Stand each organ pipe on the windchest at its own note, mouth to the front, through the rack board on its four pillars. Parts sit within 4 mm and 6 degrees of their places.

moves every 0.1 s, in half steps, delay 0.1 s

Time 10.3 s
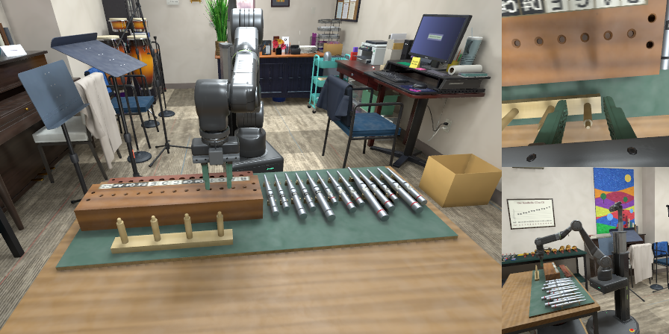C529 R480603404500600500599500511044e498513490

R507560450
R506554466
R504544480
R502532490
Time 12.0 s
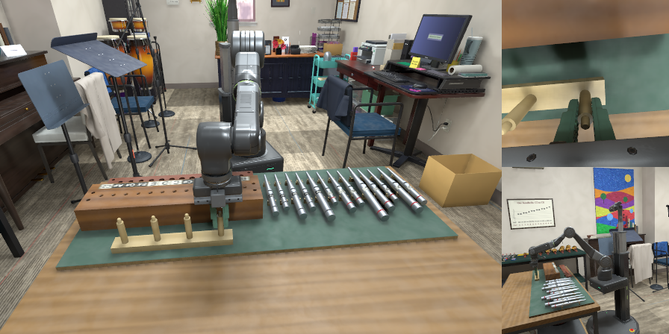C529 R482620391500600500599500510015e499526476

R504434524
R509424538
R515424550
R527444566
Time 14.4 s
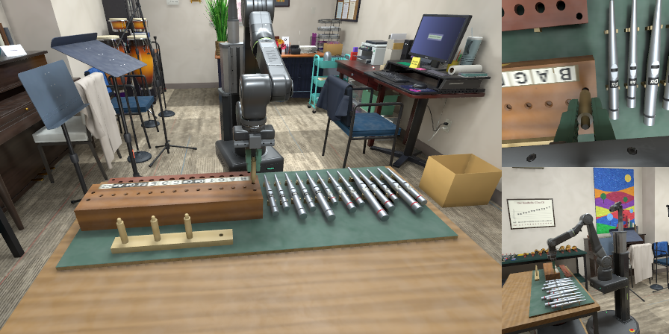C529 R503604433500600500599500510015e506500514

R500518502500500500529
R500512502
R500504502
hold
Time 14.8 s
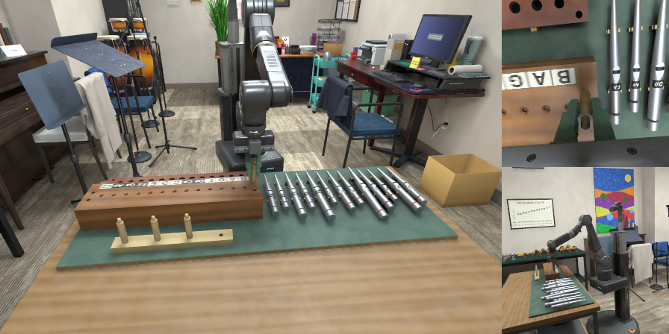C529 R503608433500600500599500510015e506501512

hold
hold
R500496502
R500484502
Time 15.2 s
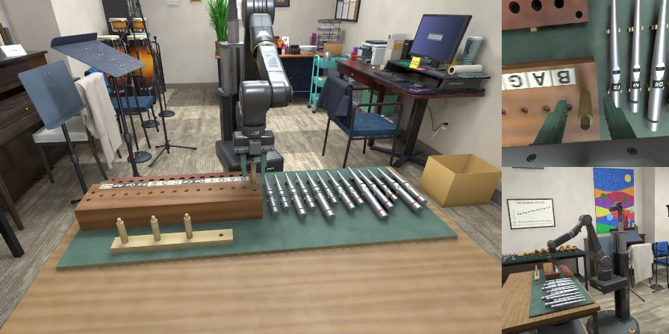C529 R503608433500600500599500510044e506501512

R500466502
R500444502
R496430500
R484438492
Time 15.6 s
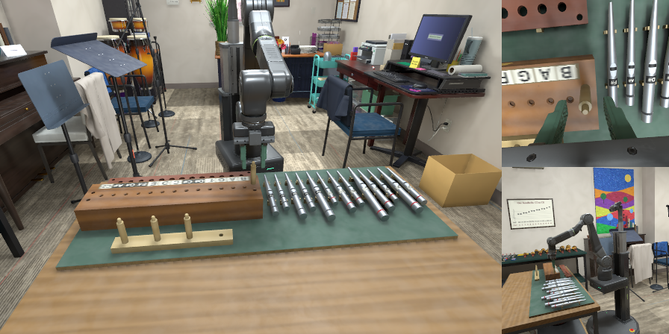C529 R503599433500600500599500510044e506500515

R468456482
R446482469
R427498457
R415504449
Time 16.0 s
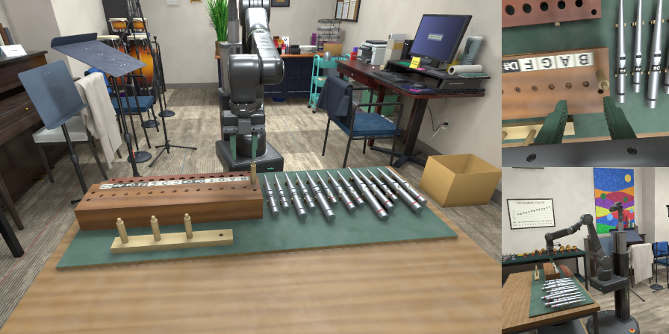C529 R494592428500600500599500510044e504500515

R413504449
R413504449
R413504449
R417504451
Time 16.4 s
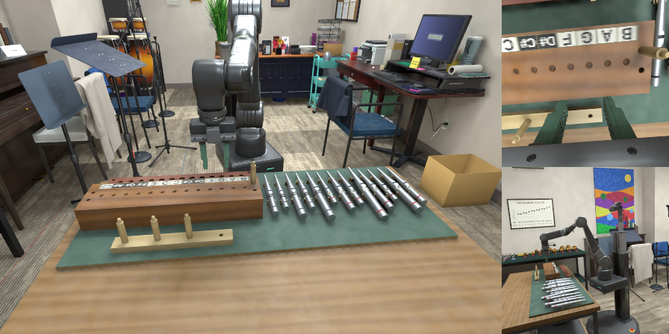C529 R475593417500600500599500510044e498505504

R425504457
R444502469
R462502481
R482500490
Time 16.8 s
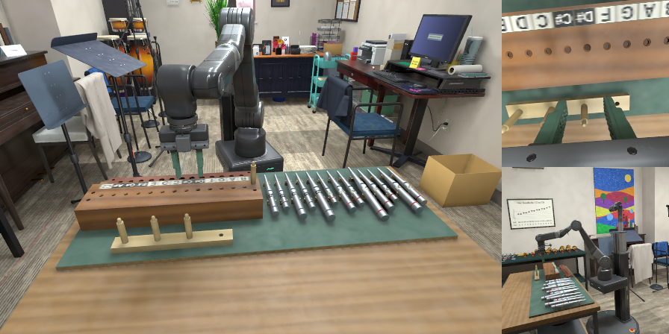C529 R461594408500600500599500510044e491511493

hold
hold
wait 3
R504498504
hold
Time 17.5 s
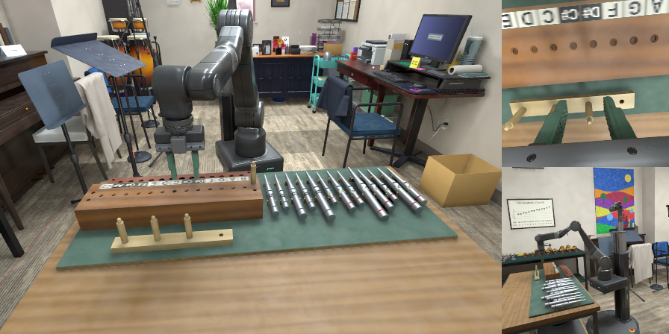C529 R459594407500600500599500510044e490512492

hold
R500496502
hold
R500500500
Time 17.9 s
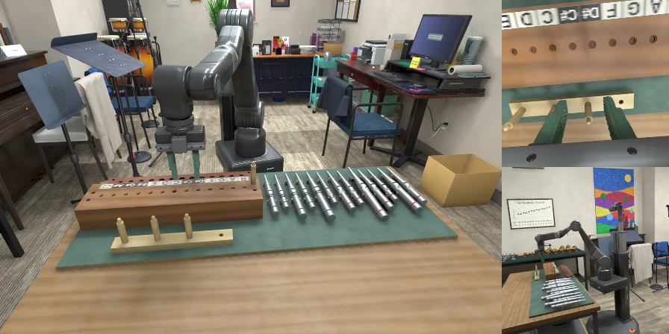C529 R460594407500600500599500510044e490512492

R502508494
R504520484
R506538468
R507554456
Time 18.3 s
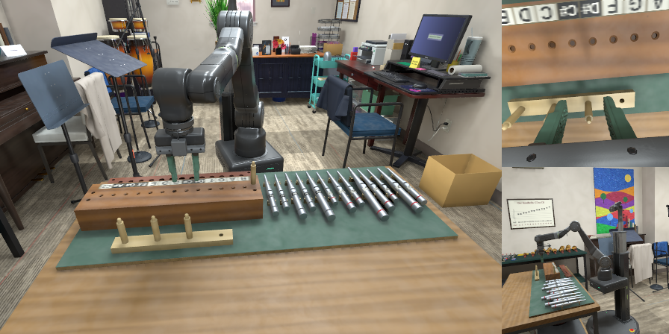C529 R460596405500600500599500510044e490514490

R507564448
R507566446
R505562456
R506556472
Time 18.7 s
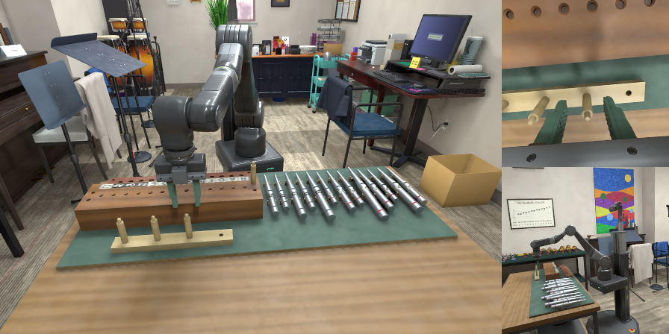C529 R461609394500600500599500510044e489524478

R504544486
R502532492
R500516498
R500504500
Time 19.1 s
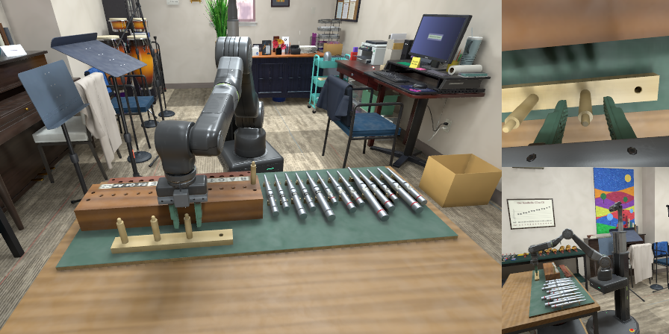C529 R462620389500600500599500510044e489530472

hold
R502498502498500500463
hold
hold
hold
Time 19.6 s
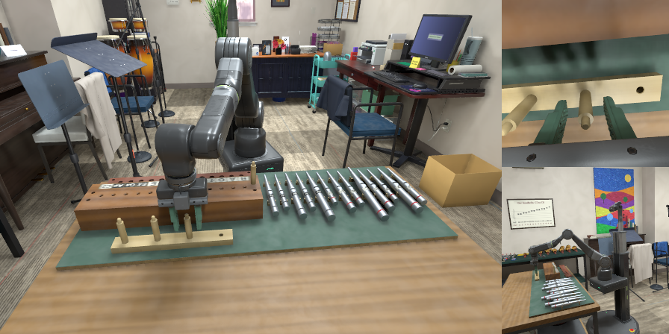C529 R462621389500600499599500510043e489530472

hold
hold
R500494502
R500482502
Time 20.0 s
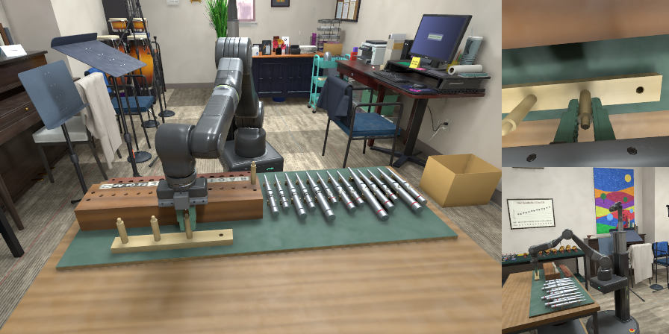C529 R462621389500600499599500510015e489530472

R502464506
R504440518
R508422532
R519418544
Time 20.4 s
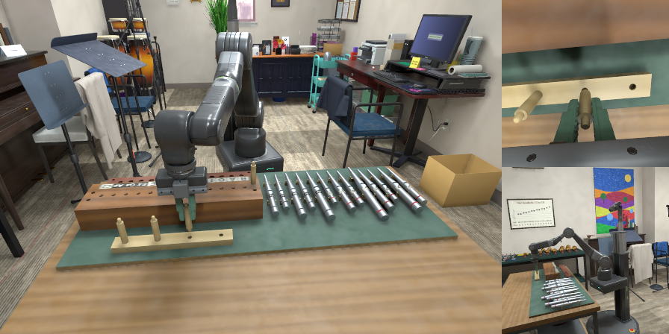C529 R462611391500600499599500510015e490527475

R533428554
R555454557
R577480561
R589494563
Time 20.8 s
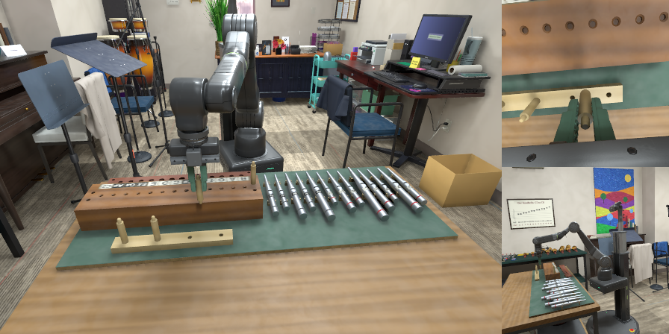C529 R471599402500600499599500510015e493515487

R593498565
R593500565
R593500563
R585500557
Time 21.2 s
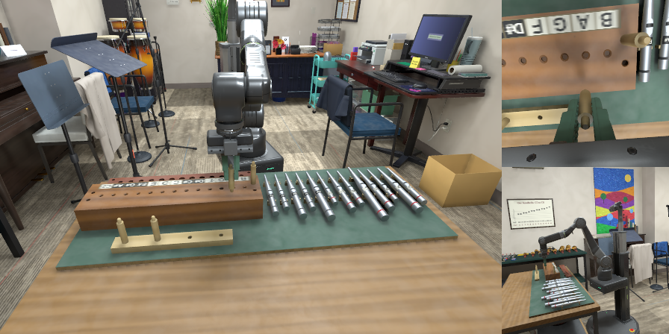C529 R490599416500600499599500510015e502507500

R571504549
R544514533
R522520518
R508516506
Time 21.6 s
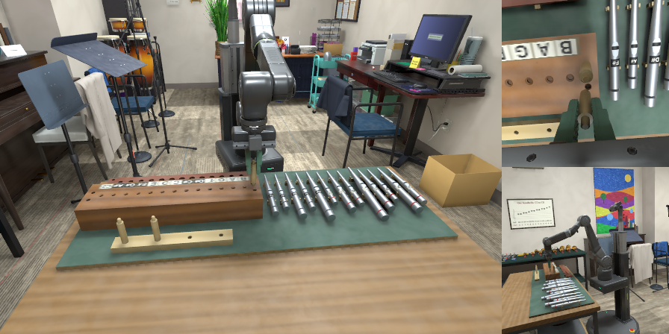C529 R503601424500600499599500510015e507503508

hold
hold
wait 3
R498498502
hold
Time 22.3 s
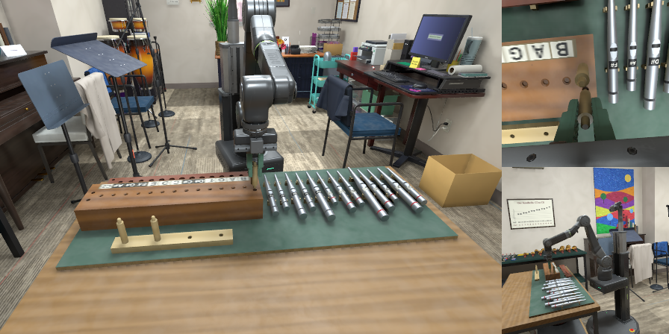C529 R504603424500600499599500510015e507503508

hold
hold
R502508502
R502518502
R502522504
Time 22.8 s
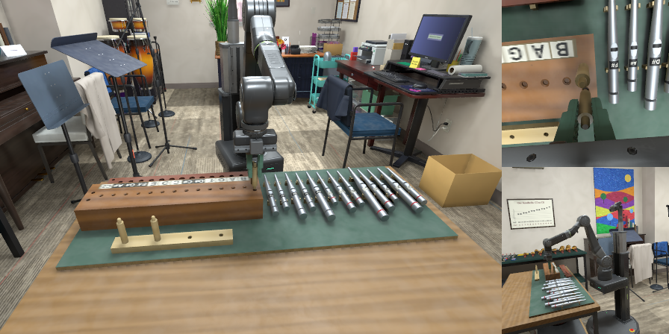C529 R504604424500600499599500510015e507503507

R500520504500500500529
R500512502
hold
hold
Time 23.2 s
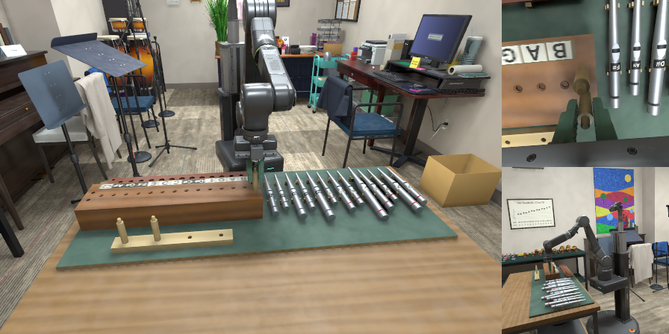C529 R504608424500600499599500510029e507504506

hold
hold
R500496502
R500482502
R500464502
